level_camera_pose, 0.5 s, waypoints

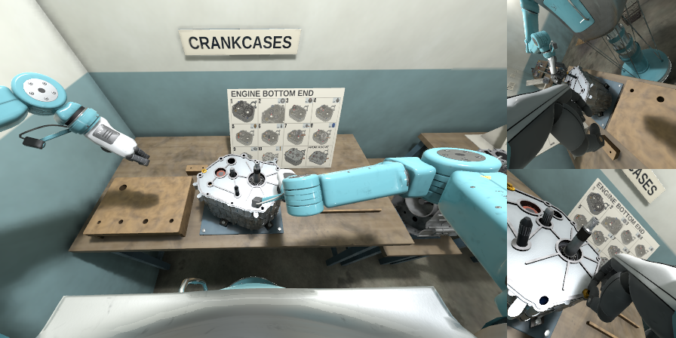R 86 472 262, 0 100 1, 11 -1 99, 0, tips 13 46 103, 20 49 106, 7 45 63. L -340 382 322, -6 96 25, -94 -14 30, 8, tips 17 -31 107, 18 -64 108, 6 -44 74. Base. Camera 653, 0 79 61, 100 0 0
R522618315500600501511499599000t500500500i500500500m500500500 L415596331494596525406486530008t500500500i500500500m500500500 B500500500

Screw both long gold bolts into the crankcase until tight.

R521617314500600500510500600004t502485504i498513502m500499507 L415596330i499500500
